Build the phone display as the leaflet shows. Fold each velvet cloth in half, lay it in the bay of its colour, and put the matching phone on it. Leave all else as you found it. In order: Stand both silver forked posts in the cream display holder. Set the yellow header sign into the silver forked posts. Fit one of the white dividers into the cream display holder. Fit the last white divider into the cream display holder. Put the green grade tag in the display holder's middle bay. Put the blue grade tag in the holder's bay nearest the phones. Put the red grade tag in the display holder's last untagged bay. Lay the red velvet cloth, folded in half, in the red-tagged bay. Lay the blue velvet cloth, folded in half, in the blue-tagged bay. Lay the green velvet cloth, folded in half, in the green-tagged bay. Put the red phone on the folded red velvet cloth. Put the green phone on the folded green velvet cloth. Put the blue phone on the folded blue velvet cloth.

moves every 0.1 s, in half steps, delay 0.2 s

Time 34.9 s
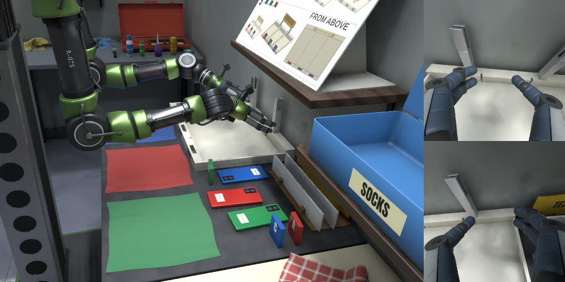C529 R546632516585547524527502404068t500457645i512542646m488541646e423611456 L532633573585547523526501403060t500539645i512462646m488462646e395610561

R531504387505496494500t500499500i500502500m500502500 L525500386498508496500i500499500m500499500
R535506387505494492500 L529502388497510494500
R535508387505494490500t500498500m500502500 L531504389497514492500i500499500
R537506387505494490500 L533508391497516490500
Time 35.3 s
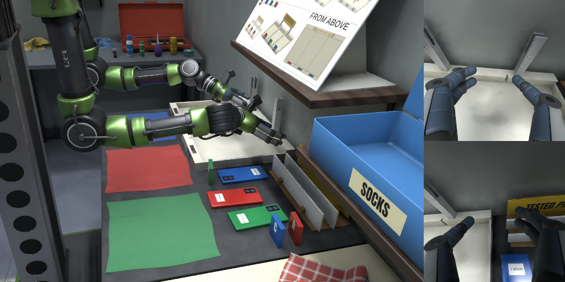C529 R551633497585545527529503404071t500456645i512544646m488543646e422611455 L536633554586545522524500403062t500540646i512461647m488461647e397610560

R535506387503494490500i500502500 L533508391497518488500
R537506387503494490500m500501500 L533508393495518487500
R535508387505494490500t500499500m500502500 L533506391495518487500t500501500m500499500
R537506387505494492500 L533508393495518487500
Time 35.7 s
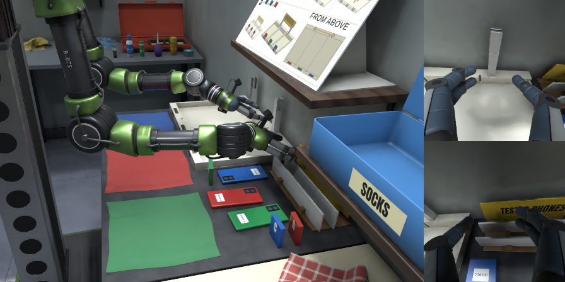C529 R557634478586539532533504406074t500454645i512545646m488545646e429610453 L542634535590541514517497401062t500540646i512461647m488461646e403609557

R537506387505494492500t500498500i500501500 L535508393497518488500
R537506389505492490500 L535506393497516488500
R535506391505492490500i500502500m500501500 L533506395497516488500i500499500
R532504397503494492500 L530506400497516490500
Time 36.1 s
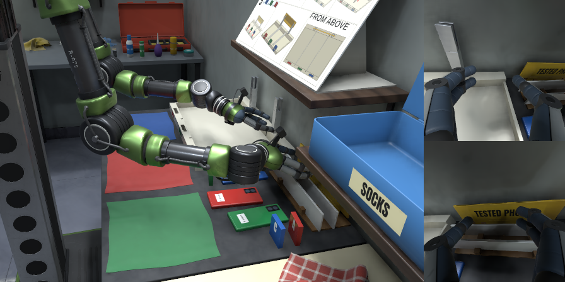C529 R563635460587534536537505407076t500453645i512546646m488546646e439608448 L548635516594535504506494400063t500541646i512461647m488460646e411607553

R529504408503494494500t500499500m500501500 L527506412497514490500
R524502422503496494500 L523504426497512492500
R520502436503496494500 L518502439497510492500
R515500451 L513500453499508494500
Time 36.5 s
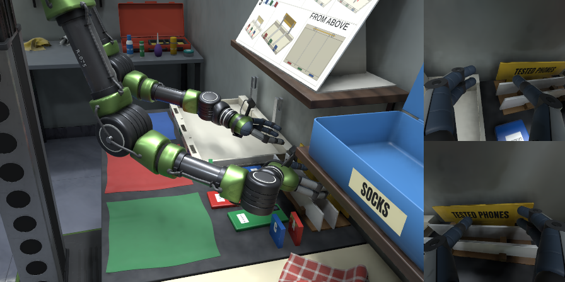C529 R569637442587528541541505409078t500452645i512547646m488547646e451603439 L554637499596529495497493400064t500541646i512460647m488460646e421603547

R510500463500498498500 L510500465498506496500
R504498480
R501498490
L498498498500502500500
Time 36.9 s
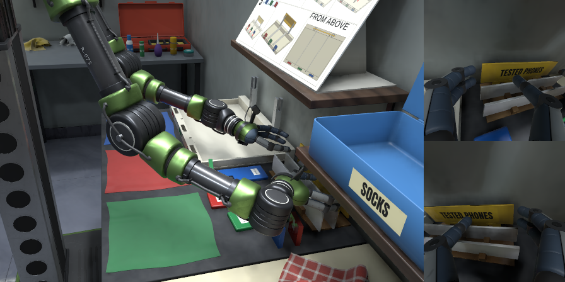C529 R572637433587525543543506410079t500451645i512548646m488547646e459599432 L557637490596525490492492401064t500541646i512460647m488460646e427599543

hold
hold
hold
hold
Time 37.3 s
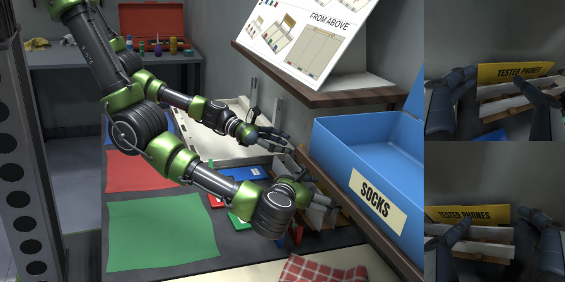C529 R573637431586526543543505410079t500451645i512548646m488547646e460598431 L557637488596525489491491401064t500541646i512460647m488460646e428599543

hold
L496496502
L496496504
hold
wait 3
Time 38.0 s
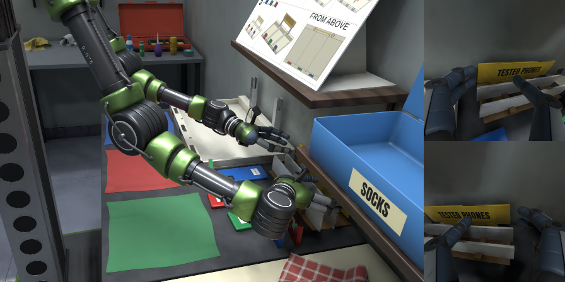C529 R573637431586526543543505410079t500451645i512548646m488547646e460598431 L557637489596525489491491401064t500541646i512460647m488460646e428599543

R498496502
Re500514502 L498496500e498514500
Re496526504 Le496526502
R498496502e494540503 Le492540503
Re491546505 Le492546503
Re491550505 Le492550503
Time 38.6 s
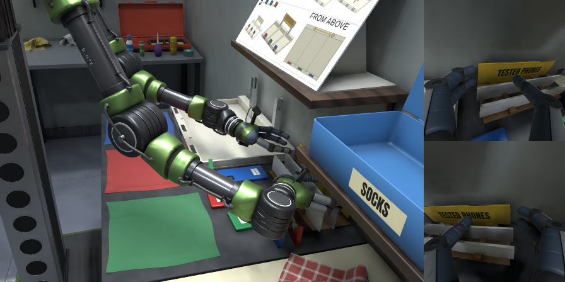C529 R573637431586526543543505410079t500451645i512548646m488547646e459600432 L557637489596525489491491401064t500541646i512460647m488460646e428601543

Re494552503 Le492554503
Re494552503 Le494552503
Re496548502 Le494550503
R498498500e498542502 Le496542502
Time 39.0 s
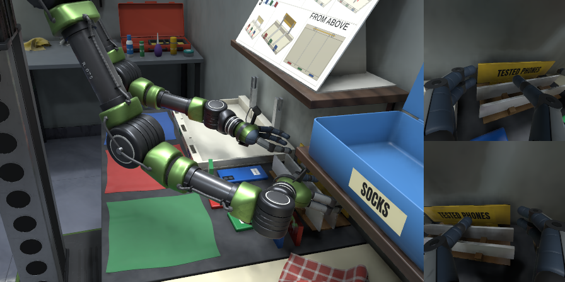C529 R573637431586526543543505410079t500451645i512548646m488547646e458608433 L557637489596525489491491401064t500541646i512460647m488460646e426609544

Re500534500 L498498502e498534502
R498500502 Le500524500
hold
hold
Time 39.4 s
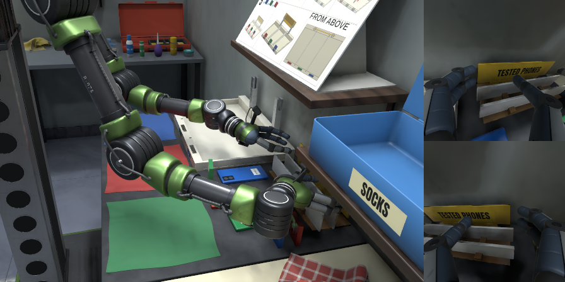C529 R573637431586526543543505410079t500451645i512548646m488547646e457616433 L557637489596525489491491401064t500541646i512460647m488460646e425617544

hold
hold
R500500502 L500500502
R506502505 L506504503
R511506507 L512506505
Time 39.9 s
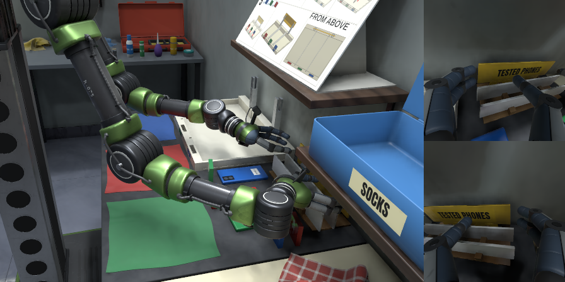C529 R573638431586526543543505410079t500451645i512548646m488547646e457617433 L557637489596525489491491401064t500541646i512460647m488460646e425618544

R517510508 L518510506
R523514510 L523514506
R527516513 L529518507
R527514515500500498500 L529516507
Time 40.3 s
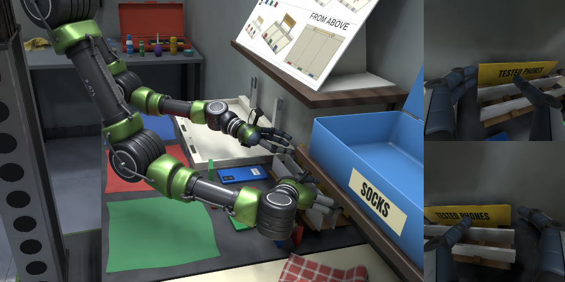C529 R575639432586525543543505410079t500451645i512548646m488547646e458617433 L560639489596525489491491401064t500541646i512460647m488460646e427617544

R525512515 L528514505
R521508514 L524508502
R517506514 L520506500
R513502511 L516502500
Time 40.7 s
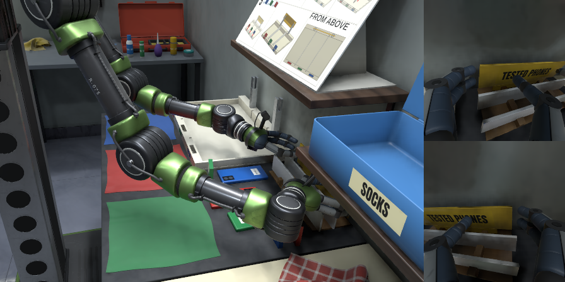C529 R580642434587525543544505410079t500451645i512548646m488547646e462614432 L565642490596524489491491401064t500541646i512460647m488460646e432614543

R509500509 L510502499
R503500506
hold
L498498502
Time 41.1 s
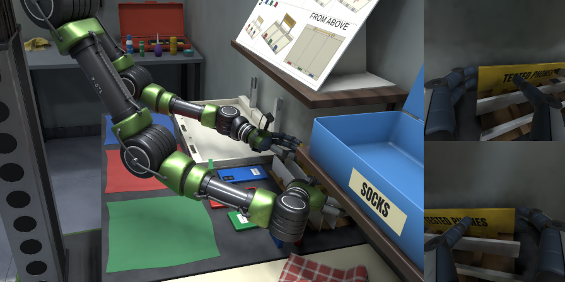C529 R583643436587525543544505410079t500451645i512548646m488547646e465613432 L568643490596525489491491401064t500541646i512460647m488460646e436612542

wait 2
R498498504 L500498500
L500498496
R495498508
R495496508 L499498494
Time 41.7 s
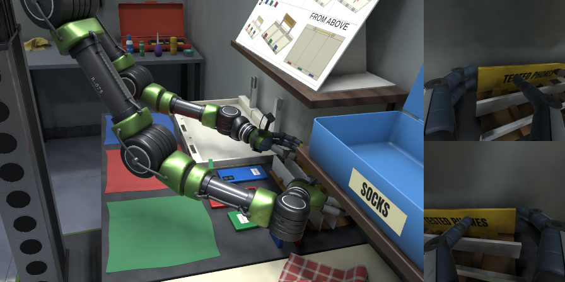C529 R583643436587525543543505410079t500451645i512548646m488547646e465613432 L568643489596525489491491401064t500541646i512460647m488460646e436612542

R495496508 L499496494
R495498508 L499496494
hold
hold
